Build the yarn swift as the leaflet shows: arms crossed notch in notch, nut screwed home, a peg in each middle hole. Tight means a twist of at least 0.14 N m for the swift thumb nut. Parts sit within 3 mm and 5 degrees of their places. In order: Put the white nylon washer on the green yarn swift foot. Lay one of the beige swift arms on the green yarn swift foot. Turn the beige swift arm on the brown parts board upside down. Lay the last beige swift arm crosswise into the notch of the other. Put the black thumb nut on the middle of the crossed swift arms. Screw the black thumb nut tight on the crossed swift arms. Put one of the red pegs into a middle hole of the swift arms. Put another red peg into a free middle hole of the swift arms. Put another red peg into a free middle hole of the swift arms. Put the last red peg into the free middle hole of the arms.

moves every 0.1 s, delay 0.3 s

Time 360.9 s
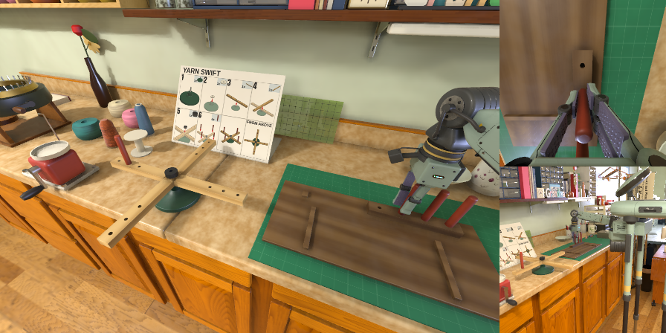C537 R596599336500600500538500592014e592558248

hold
hold
hold
hold
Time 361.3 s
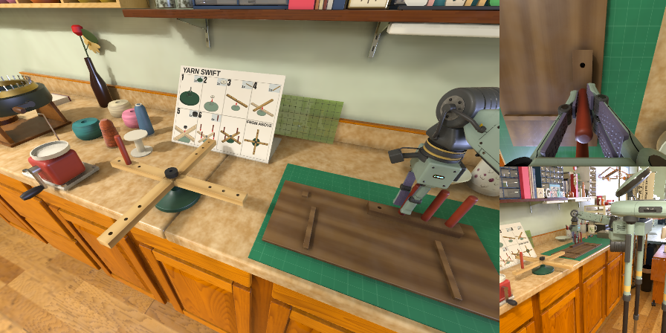C537 R596599336500600500538500592014e592558248

R500493500
R500484500
R498473501
R495465503
R483467508
R470473513
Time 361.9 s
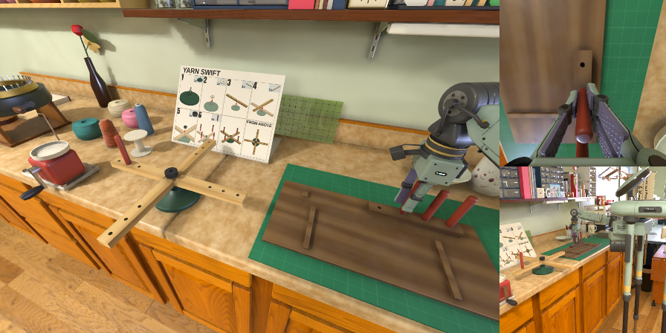C537 R596596336500600500538500592013e591557248

R457481519
R448486524
R446491525
R445494524
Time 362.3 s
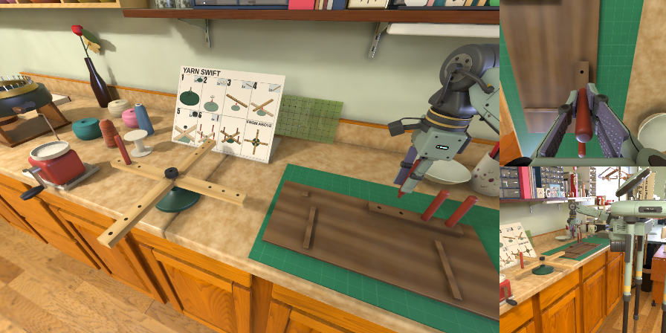C537 R589582339500600500538500592013e588549253

R445497524
R444498525
R443500526
R443500526
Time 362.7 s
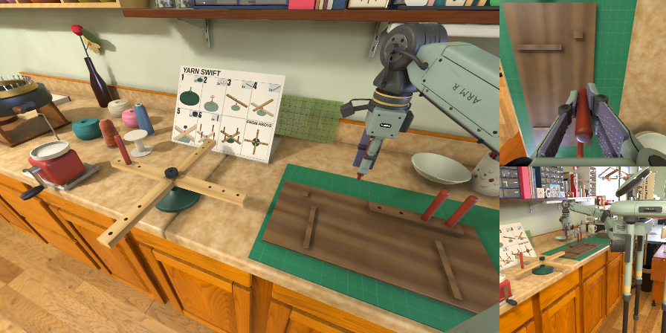C537 R565577350501600500538500592013e583544266

R444500525
R444500525
R443500526e472506541
R442500526e468508542
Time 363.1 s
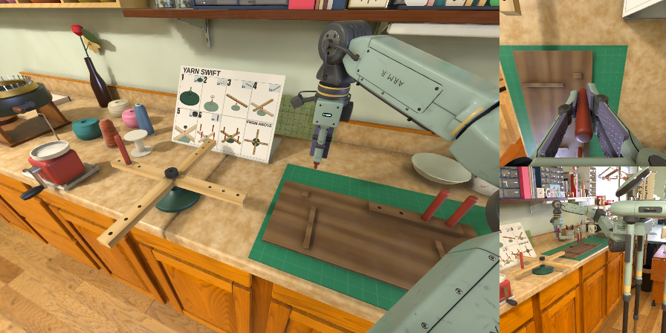C537 R541577361500600500538500592013e575541282

R443501525
R443500525
R444500525
R444500526
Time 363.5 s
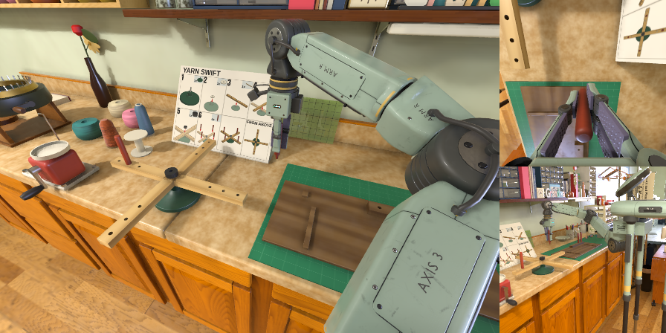C537 R516577373500600499538501592013e562542299

R444500526
R445501525
R446501524
R451501523
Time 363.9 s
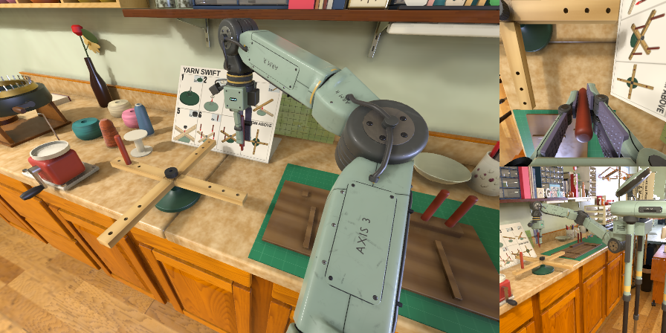C537 R494577383500600499538501592013e541542315

R461501518
R475502512
R491501506
R499501503
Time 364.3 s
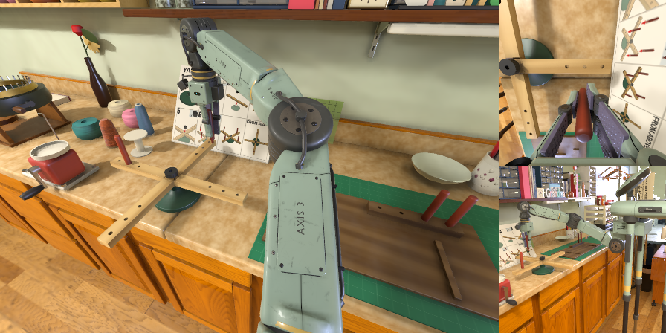C537 R468577394500600499538501592013e515545324

hold
R500500500
hold
hold
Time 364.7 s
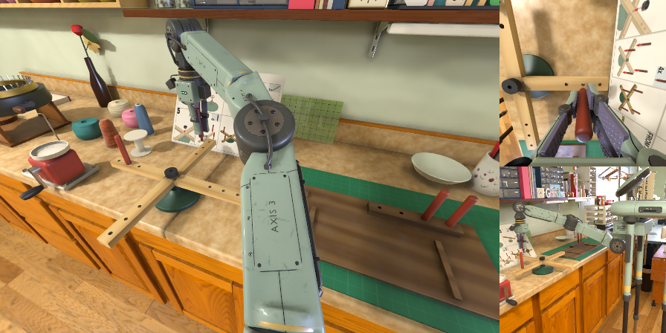C537 R461577398500600500538500592013e506546325

hold
R500501500
R499503500
R499505501
R500506501
R500506500
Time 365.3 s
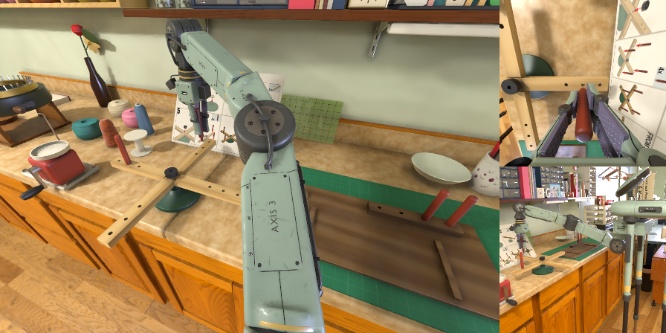C537 R461578398500600500538500592013e506546325

R500505499
R500505500
R500505500
R500505500
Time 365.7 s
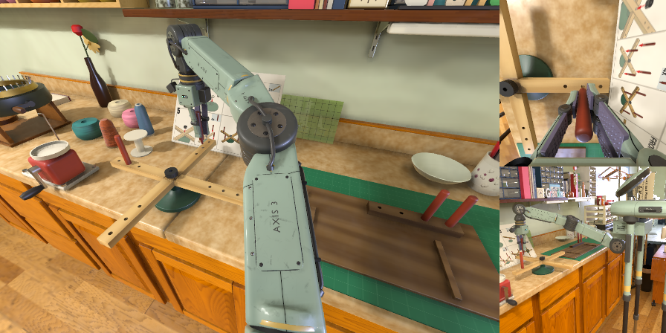C537 R461580398500600500538500592013e507547325

R500505500
R500505500
R500506500
R500506500
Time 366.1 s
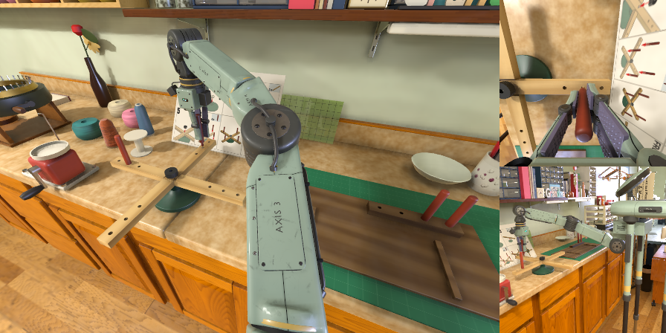C537 R461583398500600500538500592013e508548326

R500505500
R500505500
R500506500
R500506500
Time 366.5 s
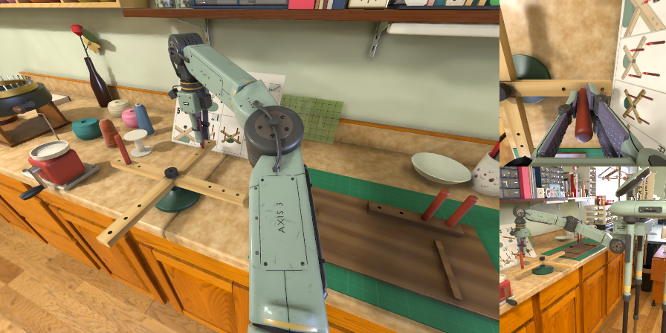C537 R461585398500600500538500592013e510549326

R500505500
R500503500
hold
R500501500
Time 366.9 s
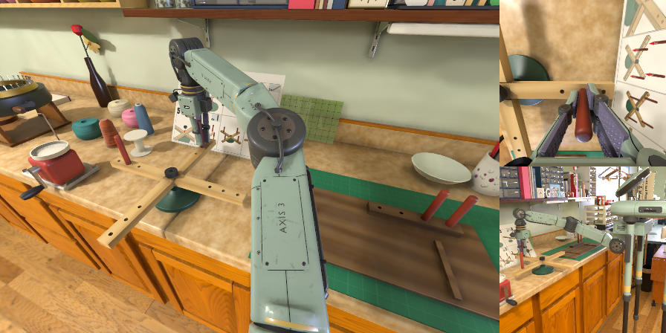C537 R461587398500600500538500592013e511550326

hold
R500500500
hold
hold
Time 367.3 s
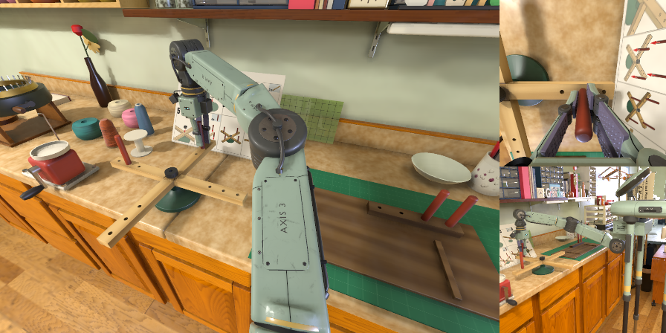C537 R461588398500600500538500592013e511550327

R500500500500500500526
hold
hold
hold
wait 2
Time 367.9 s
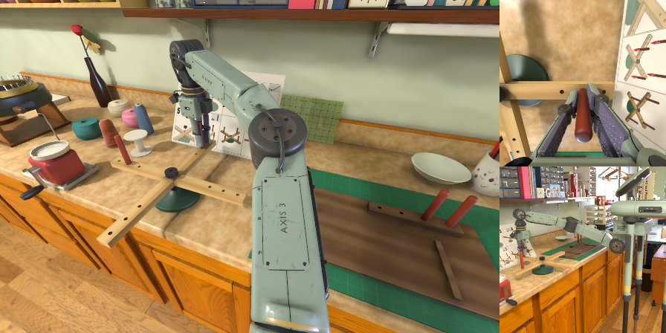C537 R461588398500600500538500592017e511550327

hold
hold
R500496500
R501490499
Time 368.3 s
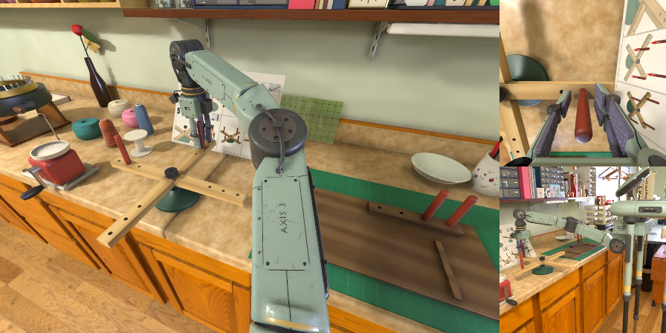C537 R461588398500600500538500592039e511550327

R509484496
R521480492
R536483486
R549489480
R557494476
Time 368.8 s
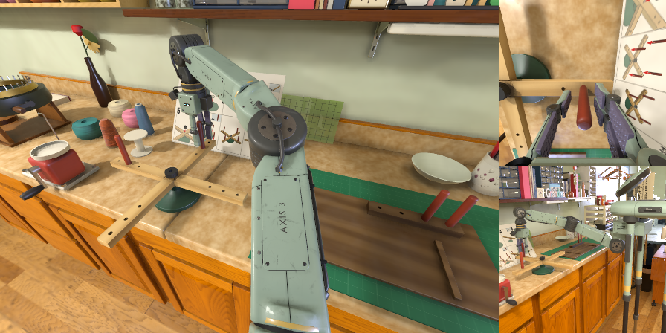C537 R462584397500600500538500592039e512548326

R558497475
R559499474
R560499473
R560499473
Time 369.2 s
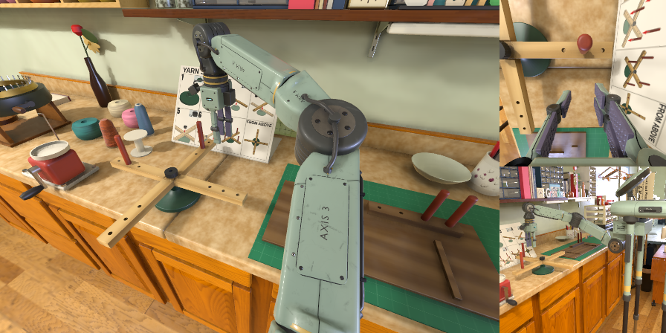C537 R482579389500600501538499592039e533544319

R558499474
R559500474
R560499474
R560499473
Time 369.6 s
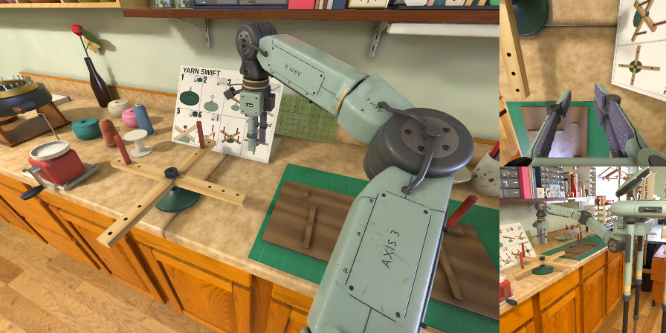C537 R507578377500600501538499592039e556543305

R560499473
R559499474
R559499475
R560500474
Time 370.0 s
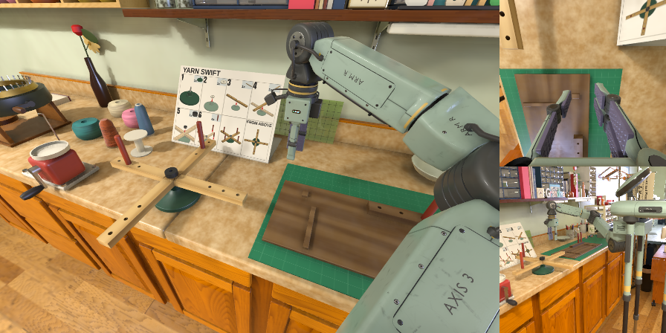C537 R533578366500600501538499592039e572544289

R558499474
R558499474
R557499475
R559499474
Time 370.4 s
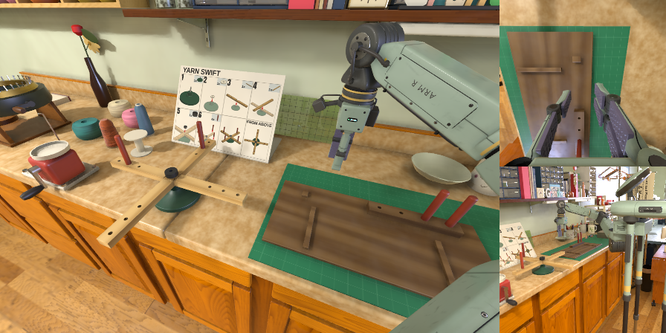C537 R558577354500600501538500592039e582547272

R559499474
R554500476
R549501478e500493480
R539501483e497487484
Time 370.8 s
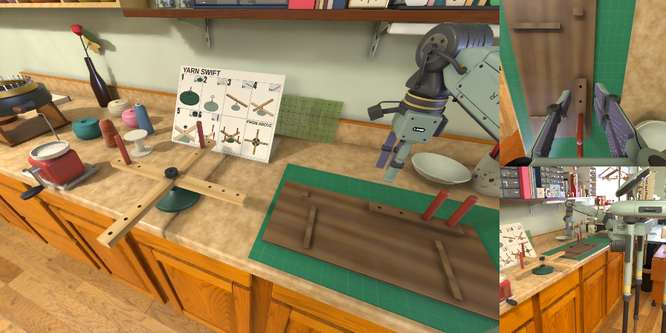C537 R584577342500600500538500592039e588550258

R524500489e498492491
R511501496
hold
R500501500
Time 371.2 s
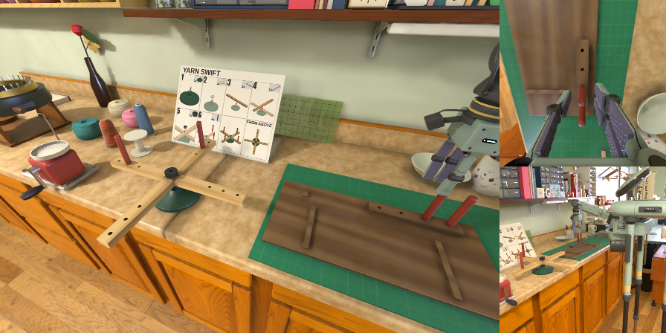C537 R605577332499600500538500592039e588549250

hold
R500500500
hold
hold
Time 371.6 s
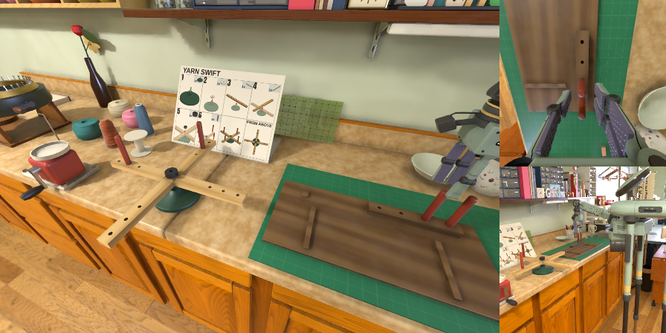C537 R608578331500600500538500592039e588549249

R500505500
R500512499
R500522499
R501529500
R501532500
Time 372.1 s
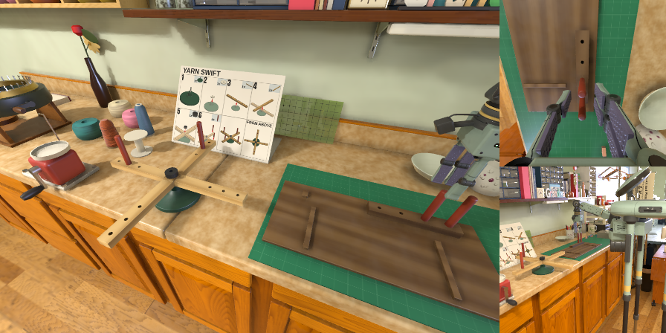C537 R608579331500600500538500592039e589549249

R500531500
R499525500
R500517500
R500511499
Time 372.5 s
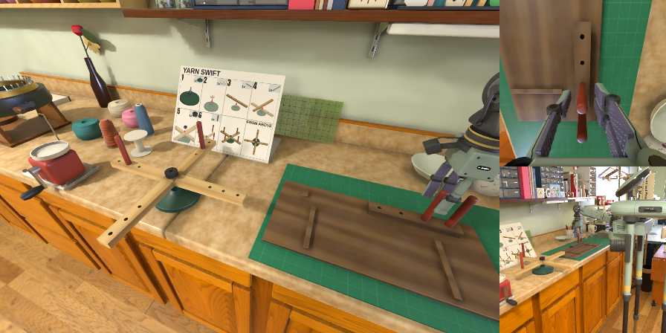C537 R608592331500600500538500592039e591555246

R500505500
R500502500
hold
R500500500500500500469
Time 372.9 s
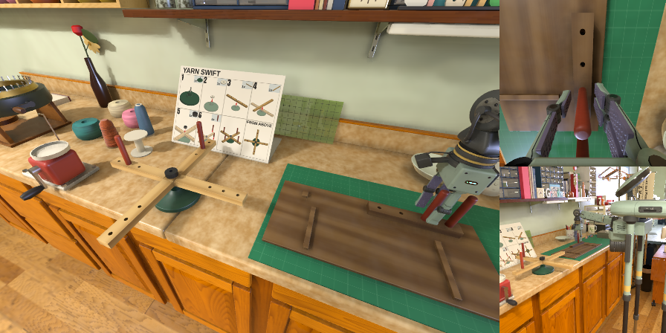C537 R608599331500600500538500592039e592559245

hold
hold
hold
hold
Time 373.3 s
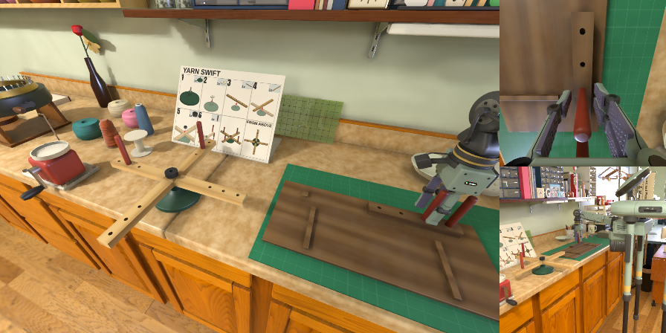C537 R608599331500600500538500592039e592559244

hold
hold
hold
R500500500500500500494
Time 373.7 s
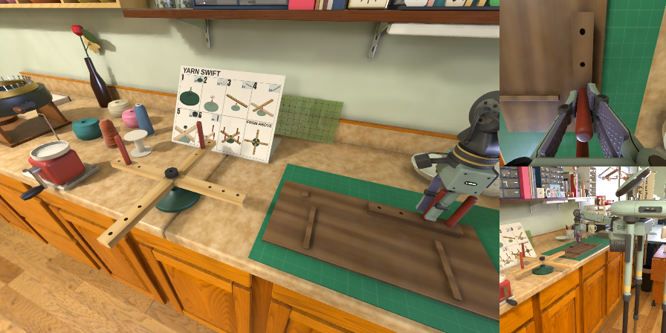C537 R608599331500600500538500592014e592559245

hold
hold
hold
hold
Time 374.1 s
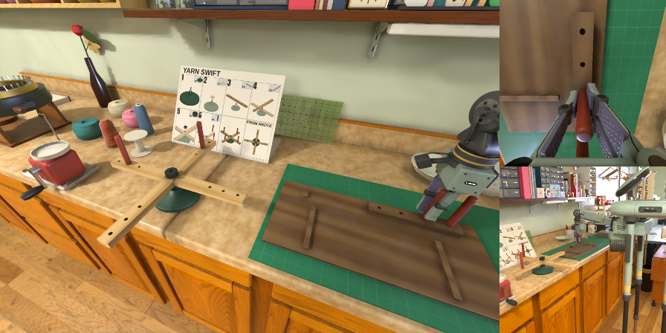C537 R608599331500600500538500592014e592559245

R500493500
R500485500
R498473500
R494466500
R481468499
R467476498
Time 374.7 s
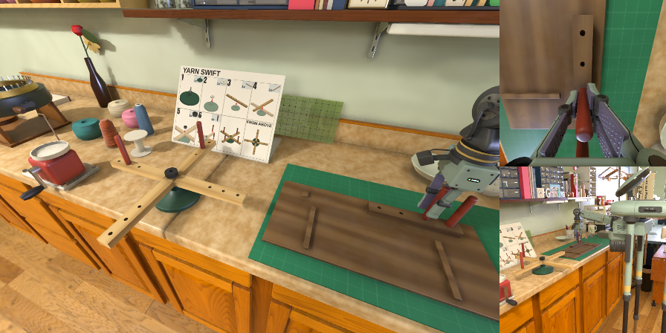C537 R608596331500600500538500592014e592558245

R453484498
R442490497
R438493497
R437493497
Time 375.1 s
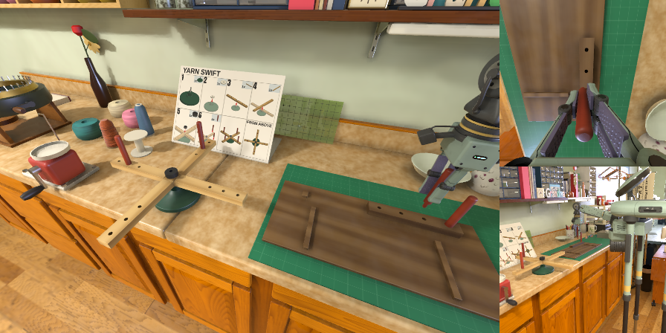C537 R600583331501600500538499592014e589551245

R437494497
R437495497e492485508
R436496497e490483511
R436497497e494493520
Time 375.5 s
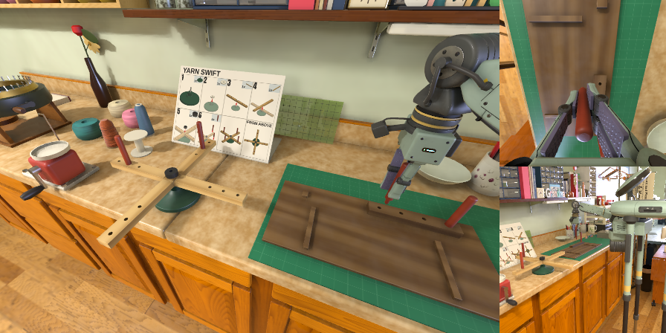C537 R574579330501600500538499592014e587546245

R438499497e497500527
R438500497e496502533
R437500497e492500537
R436500497e489500542
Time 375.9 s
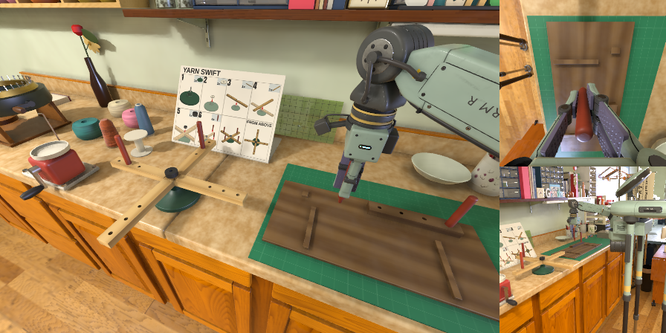C537 R546577328501600500538499592013e584540250

R437500497e485499545
R438500497e481502549
R436500497e475502552
R438501497e470500549
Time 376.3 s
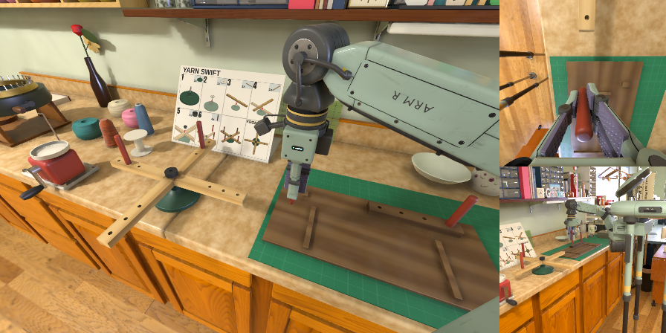C537 R522576327501600500538499592013e580539266

R437500497e464503552
R438500497e459502548
R436500497e453503547
R438500497e450501540
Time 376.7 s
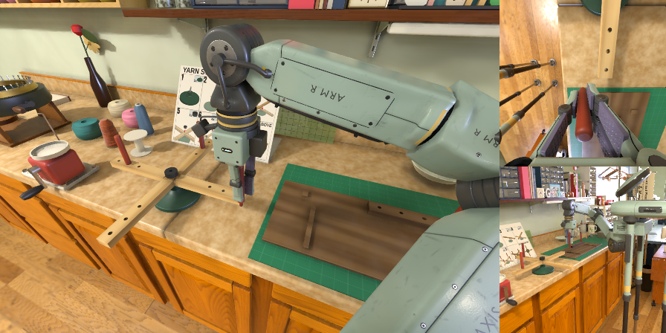C537 R491577326501600500538500592013e569539288

R437500498e446503537
R439501498e445500529
R439501497e443505527
R444501498e446507521
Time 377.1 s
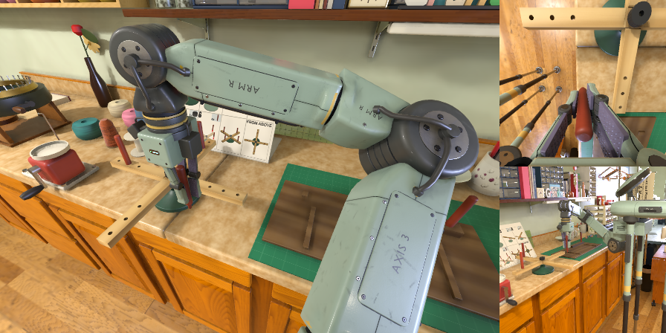C537 R464576325501600500538500592013e549539308

R458502499e461503511
R473502499
R487501500
hold
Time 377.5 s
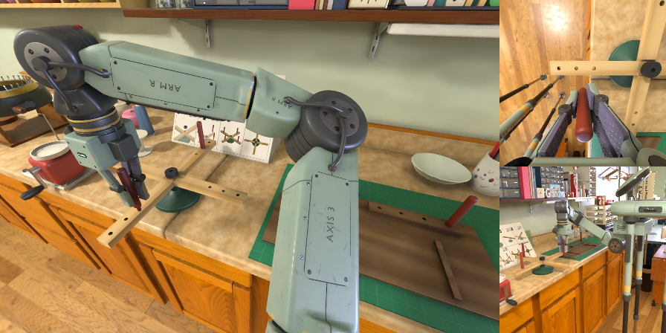C537 R441577324501600499538500592013e524541320

R500500501
hold
hold
hold
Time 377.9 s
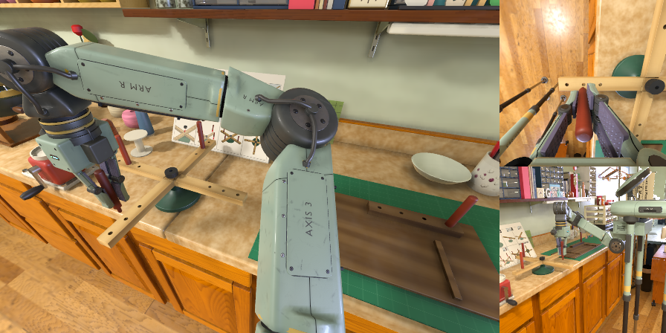C537 R430577323500600500538500592013e517540321

hold
R500501501
R501503501
R501505501
R500506501
R500506500
R500506500
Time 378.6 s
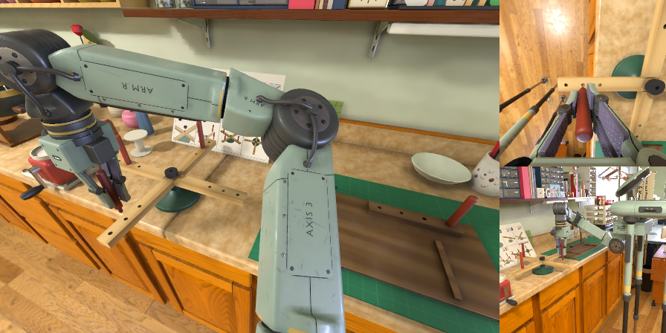C537 R431578324500600500538500592013e518541321

R500505500
R500505500
R500505500
R500505500
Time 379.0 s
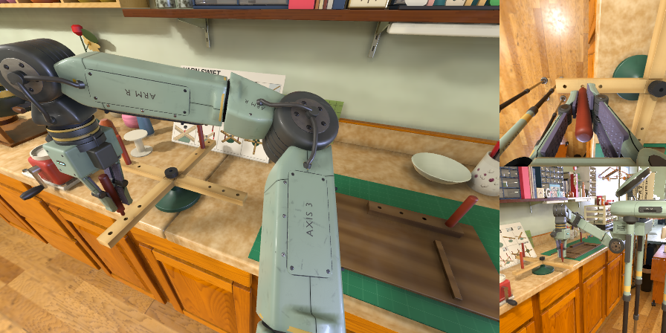C537 R431581324500600500538500592013e518542322

R500505500
R500506500
R500506500
R500505500
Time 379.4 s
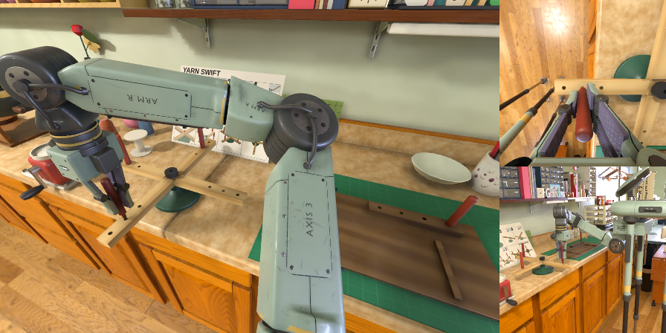C537 R431583324500600500538500592013e518543322

R500505500
R500506500
R500506500
R500505500
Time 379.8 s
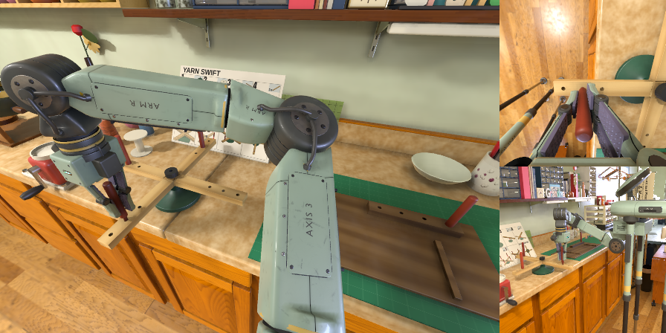C537 R431585324500600500538500592013e519544323

R500504500
hold
R500500500500499500500
R500500500
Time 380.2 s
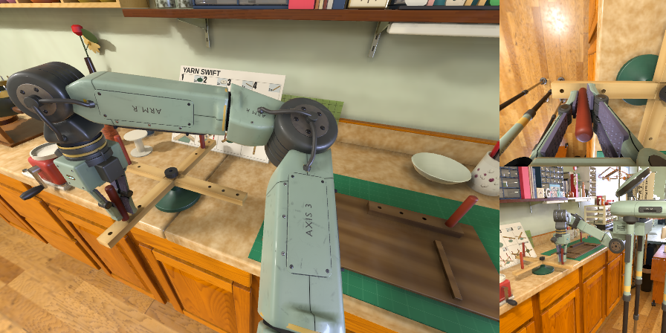C537 R431588324500600500538500592013e519545323

hold
hold
R500500500500500500526
hold
hold
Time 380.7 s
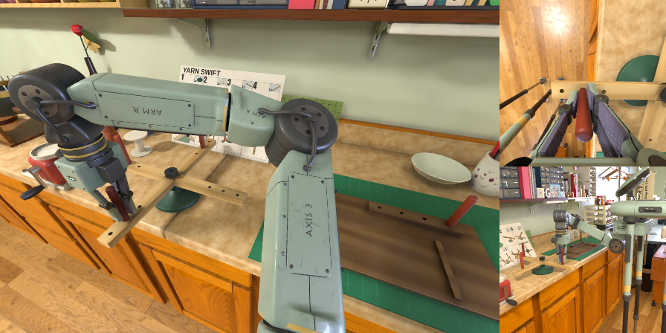C537 R431588324500600500537500593013e519545323

hold
hold
hold
R501496500
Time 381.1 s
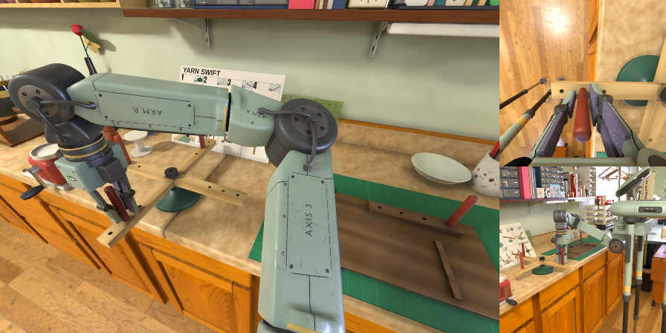C537 R431588324500600500537500593027e519545323

R502490499
R509485496
R520481492
R536482490
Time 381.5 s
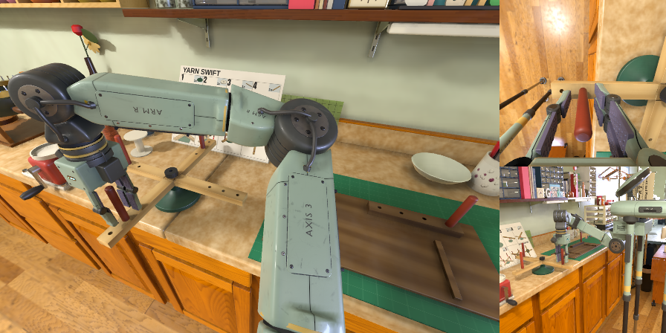C537 R431588324500600500537500593040e519545323

R550489489
R559495493e554511486
R564498498e556518484
R563500502
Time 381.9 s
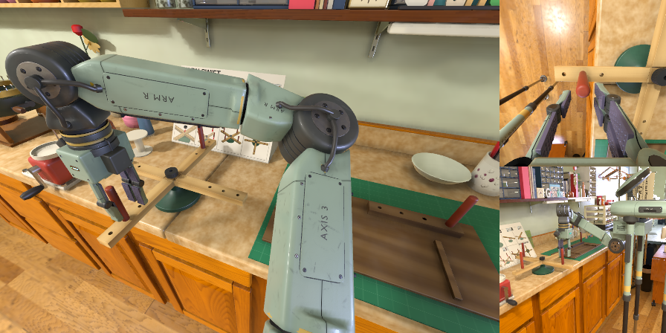C537 R440580321500600500537500593040e527542320

R563500503e555508467
R565500504499501499500e556502456
R565499504e550502452
R564499504e545501447
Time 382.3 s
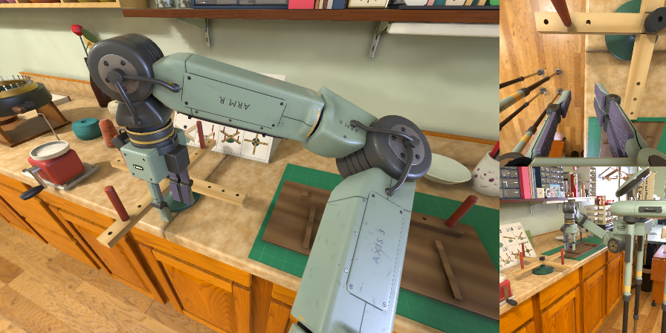C537 R466579319499600501537500593040e551549312

R563500503e539497442
R565499503e533496439
R565499504e526498442
R563500504e519498446
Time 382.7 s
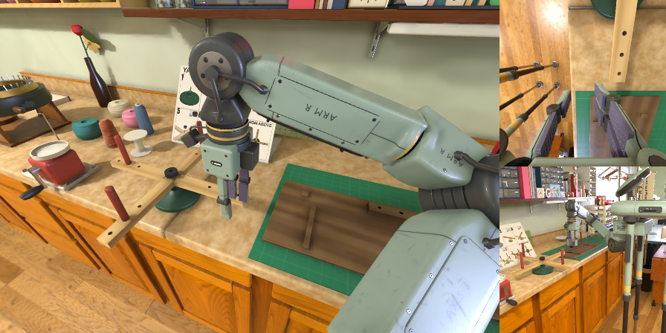C537 R494578321499600500538500592040e574550291

R563500504e514500451
R565499504e509497453
R566499504e507501461
R566499504e503497465
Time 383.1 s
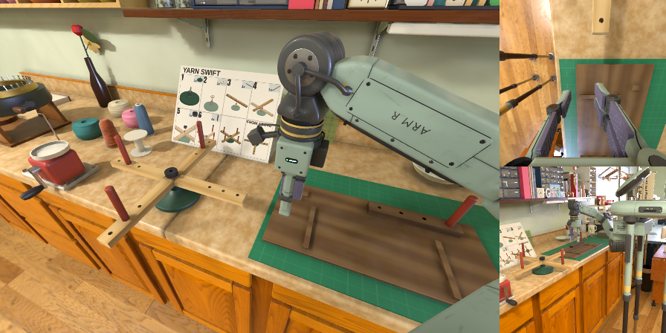C537 R519578322499600500538500592040e586549266

R564500504e502500473
R563500504e499497478
R564500505e498495483
R566499505e500500491
